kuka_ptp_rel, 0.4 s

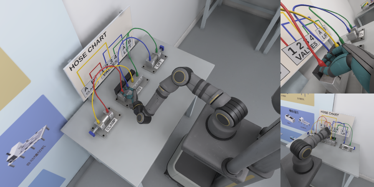R joints 16 82 45 95 19 -95 40, 615 75 85, 98 13 -13, 14 -99 3, 8, tips 13 28 104, 20 49 105, 6 48 105. Torso joints 580. Base. Camera 110 510 1152, 33 -38 -86, -82 -56 -7

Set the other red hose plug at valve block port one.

PTP_REL {A1 -0.54, A2 0.97, A3 -0.61, A4 -1.01, A5 -0.25, A6 0.09, A7 0.14}
GRIP(0.0)
